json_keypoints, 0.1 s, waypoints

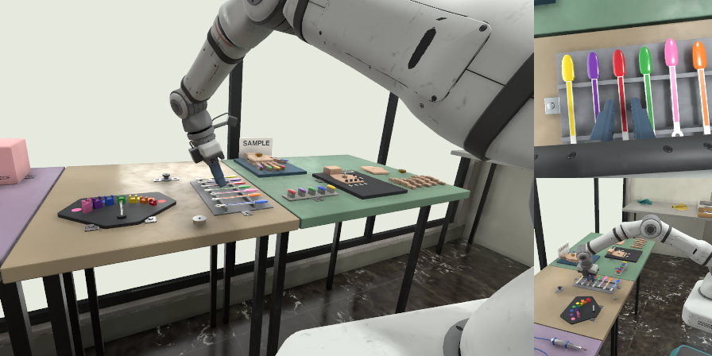R 720 186 829, 8 -37 -93, -98 -20 -1, 20. Camera -17 266 1060, 92 -27 -28, -26 -96 7
{"arm": {"points": [709.7, 229.6, 940.6, 739.2, 189.5, 829.6, 700.2, 181.6, 829.2]}}

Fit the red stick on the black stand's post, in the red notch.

{"arm": {"points": [710.0, 229.2, 940.9, 729.5, 187.9, 829.5, 709.9, 184.0, 829.3]}}
